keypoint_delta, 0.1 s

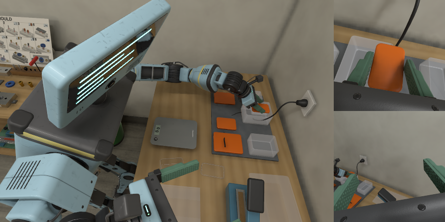R 72 343 117, 92 7 38, 39 -23 -89, 110. L 446 717 651, 77 62 -11, -14 0 -99, 53. Base. Camera 854, 0 76 65, 100 0 0

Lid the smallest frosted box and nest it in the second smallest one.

R500500500 L498499549501500510498500490 B500500500
